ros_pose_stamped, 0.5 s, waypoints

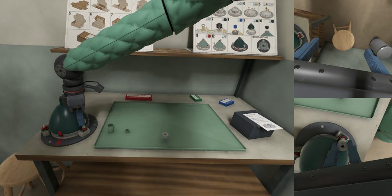R 693 28 77, 0 0 -100, -92 -39 0, 24. L 572 438 296, 0 0 -100, 0 100 0, 110. Base. Camera 256 -224 401, 90 -1 -44, 1 -100 3
right_pose: {position: {x: 0.6934, y: 0.0279, z: 0.0774}, orientation: {x: 0.835, y: -0.550, z: -0.002, w: 0.001}}
right_gripper: {position: 0.0236}
left_pose: {position: {x: 0.5720, y: 0.4384, z: 0.2955}, orientation: {x: -0.001, y: -1.000, z: 0.001, w: 0.001}}
left_gripper: {position: 0.1100}
base: {forward: 0.0000, left: 0.0000, turn_left: 0.000}

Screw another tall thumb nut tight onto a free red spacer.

right_pose: {position: {x: 0.6927, y: 0.0261, z: 0.0767}, orientation: {x: 0.402, y: -0.915, z: 0.004, w: 0.002}}
right_gripper: {position: 0.0000}
left_pose: {position: {x: 0.5715, y: 0.4382, z: 0.2958}, orientation: {x: -0.001, y: -1.000, z: 0.000, w: 0.001}}
base: {forward: 0.0000, left: -0.0001, turn_left: 0.000}
